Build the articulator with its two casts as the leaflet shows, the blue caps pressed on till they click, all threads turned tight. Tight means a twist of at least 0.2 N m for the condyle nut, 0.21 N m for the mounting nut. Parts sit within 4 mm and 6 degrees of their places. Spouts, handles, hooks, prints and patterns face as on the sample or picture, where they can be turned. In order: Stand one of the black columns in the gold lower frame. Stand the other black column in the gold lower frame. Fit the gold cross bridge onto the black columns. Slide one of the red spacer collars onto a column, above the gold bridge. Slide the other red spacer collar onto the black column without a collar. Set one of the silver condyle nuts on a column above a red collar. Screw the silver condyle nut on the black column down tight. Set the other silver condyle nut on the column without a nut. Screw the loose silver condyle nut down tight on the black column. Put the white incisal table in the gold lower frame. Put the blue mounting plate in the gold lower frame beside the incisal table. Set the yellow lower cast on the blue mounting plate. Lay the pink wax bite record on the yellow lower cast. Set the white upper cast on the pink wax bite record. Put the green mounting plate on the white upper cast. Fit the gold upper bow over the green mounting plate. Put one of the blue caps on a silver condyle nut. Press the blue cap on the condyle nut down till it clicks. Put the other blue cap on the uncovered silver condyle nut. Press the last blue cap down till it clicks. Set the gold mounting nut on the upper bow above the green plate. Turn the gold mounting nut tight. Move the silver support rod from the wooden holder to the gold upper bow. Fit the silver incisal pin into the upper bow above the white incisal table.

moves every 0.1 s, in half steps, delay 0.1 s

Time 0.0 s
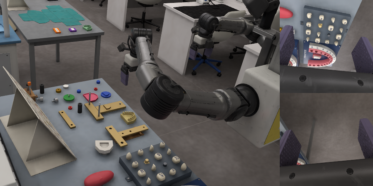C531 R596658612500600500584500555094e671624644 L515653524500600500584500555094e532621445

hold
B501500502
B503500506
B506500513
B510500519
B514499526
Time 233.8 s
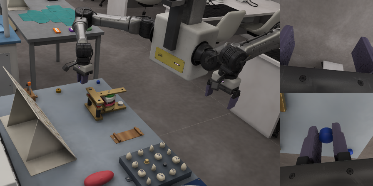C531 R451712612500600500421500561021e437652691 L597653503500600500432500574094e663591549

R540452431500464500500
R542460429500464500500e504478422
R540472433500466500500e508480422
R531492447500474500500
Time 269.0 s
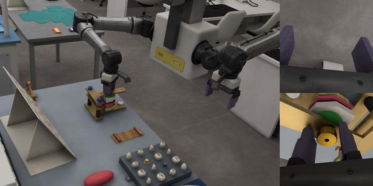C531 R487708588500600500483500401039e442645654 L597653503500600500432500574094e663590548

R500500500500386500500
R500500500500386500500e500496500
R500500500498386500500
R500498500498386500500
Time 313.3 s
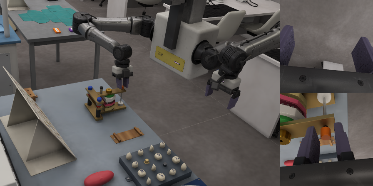C531 R504704597510598482587500550026e440650661 L597653503500600500432500574094e663590548

R515406532500500500540
R521400544502500500540e503428524
R523402545502500500540
R519420540500500500540
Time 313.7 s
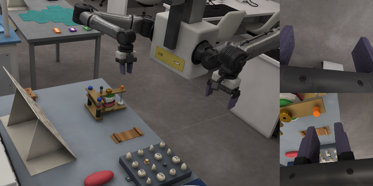C531 R507685604510598482587500550026e440638665 L597653503500600500432500574094e663590548

R515444530500500498540
R508470516500500498534
hold
R500500500
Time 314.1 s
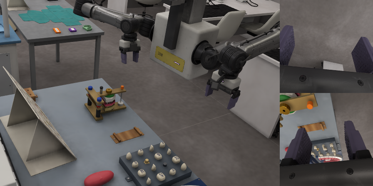C531 R509675609511598482587500550059e440630669 L597653503500600500432500574094e663590548

hold
hold
hold
hold
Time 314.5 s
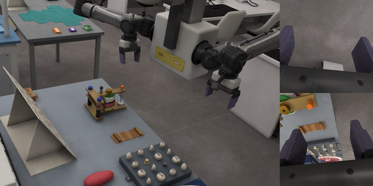C531 R509675609511598482587500550070e440630669 L597653503500600500432500574094e663590548

hold
hold
hold
hold
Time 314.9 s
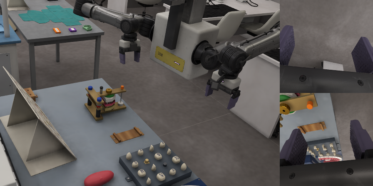C531 R509675609511598482587500550070e440630669 L597653503500600500432500574094e663590548

hold
hold
hold
hold
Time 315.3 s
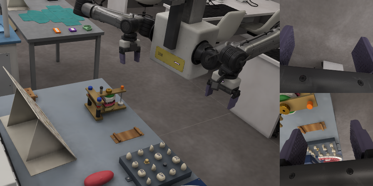C531 R509675609511598482587500550070e440630669 L597653503500600500432500574094e663590548

done
